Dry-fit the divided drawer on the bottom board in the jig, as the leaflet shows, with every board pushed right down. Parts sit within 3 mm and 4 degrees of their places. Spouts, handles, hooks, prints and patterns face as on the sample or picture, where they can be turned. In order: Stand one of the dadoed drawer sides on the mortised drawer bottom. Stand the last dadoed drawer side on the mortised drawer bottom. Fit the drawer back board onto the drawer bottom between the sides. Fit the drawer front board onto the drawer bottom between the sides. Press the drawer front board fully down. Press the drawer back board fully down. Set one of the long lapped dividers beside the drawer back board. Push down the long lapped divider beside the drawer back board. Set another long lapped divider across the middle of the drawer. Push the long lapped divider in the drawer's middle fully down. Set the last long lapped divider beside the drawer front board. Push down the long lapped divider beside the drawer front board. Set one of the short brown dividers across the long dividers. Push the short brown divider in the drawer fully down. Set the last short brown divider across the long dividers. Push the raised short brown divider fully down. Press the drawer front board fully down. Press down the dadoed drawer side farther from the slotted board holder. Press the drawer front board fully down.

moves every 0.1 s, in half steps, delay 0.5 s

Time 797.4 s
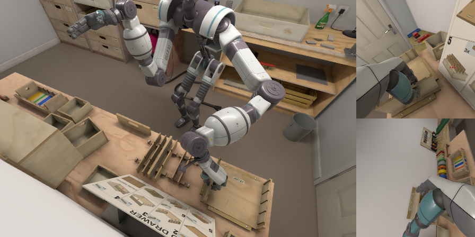C551 R406577434497492400405531501119t521486652i530630654m506630655e466684492 L543694312502600494411504545006t521457652i529431655m505430654e609634396

Lt501509501i501489499m499490500
Lt501506501i502493500m500494500
Lt500501501i502498501m500498501
hold
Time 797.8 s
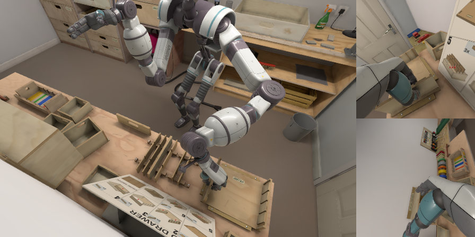C551 R406576434497492400405531501119t521486652i530630654m506630655e466684492 L543694312502600494411504545010t520458652i527428655m506428654e609634396

hold
hold
hold
L500480500
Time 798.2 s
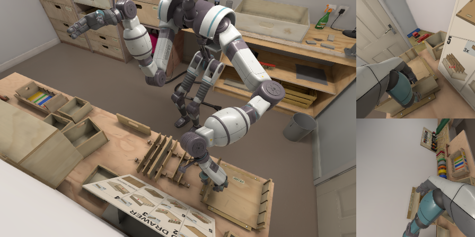C551 R406576434497492400405531501119t521486652i530630654m506630655e466684492 L543694312502600494411504545026t521465652i528419654m505419654e609634396

L500458500
L500432500
L498418502500504498500t500498500i500502500m500503500
L490430507498516494500i500501500m500501500
L479456515496526492500t501491498i500506499m500503499e512478501
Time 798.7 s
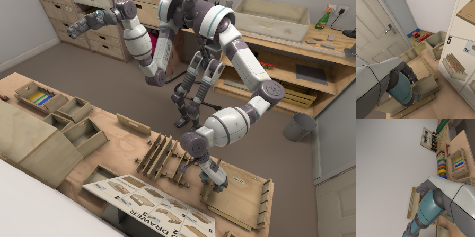C551 R406577434497492400405531501119t521486652i530630654m506630655e466684492 L543694312502600494411504545026t521465653i530419655m506418655e609634396

L475482517497532490500t500499500i500502500m500502500
L475494517495534490500t500497499i500502499m500502499
L473504519495536490500t501489497i500507498m500505498
L473502517497536490500t500501500i500501500m500501500
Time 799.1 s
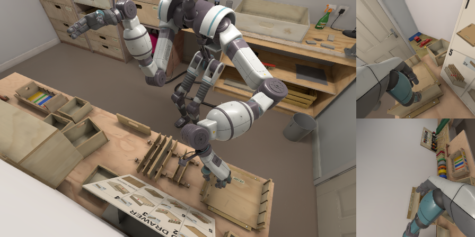C551 R406576434497492400405531501119t521486652i530630654m506630655e466684492 L543679312502600494412505548024t521464653i530420655m506420655e610631395

L475500517497536490500t500495499i500504500m500502500
L475500519495536490500t499507502i500496501m500498501
L475502519495536490500i500497501
L475502519497534490500
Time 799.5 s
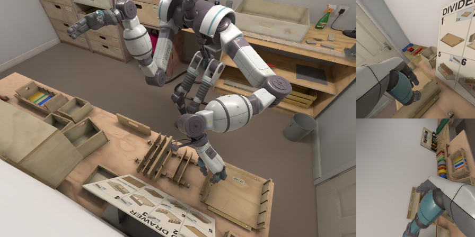C551 R406577434497492400405531501119t521486652i530630654m506630655e466684492 L537675315508599489427514567016t522459652i530423654m506422654e613627396

L477502517497534490500
L477502517495536490500
L475500519495536490500
L475500519497536490500
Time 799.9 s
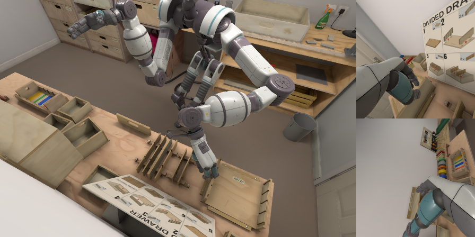C551 R406577434497492400405531501119t521486652i530630654m506630655e466684492 L532675319513598482450522584013t522458652i530425654m506424654e616626397

L477500519496534492500
L477502517496534492500e522486509
L475502519497536490500e518482507
L477500517495536490500
